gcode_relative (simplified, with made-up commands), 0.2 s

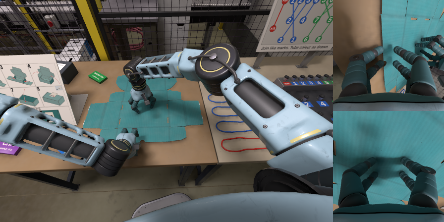R 560 -31 17, 0 0 -100, -19 98 0, 50, tips 19 -33 131, 19 33 131, -19 33 131, -19 -33 131. L 387 45 37, 55 -14 -82, 80 -20 57, 19, tips 19 18 131, 19 -17 131, -19 -18 131, -19 18 131. Base. Camera 119 -20 568, 56 -16 -81, -28 -96 0

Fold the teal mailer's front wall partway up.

T1 G91 G1 X0.0 Y0.0 Z0.0 A0.0 B0.0 C0.0 S53.4
T2 G91 G1 X5.5 Y-0.9 Z-7.1 A0.0 B0.0 C0.0 S19.2
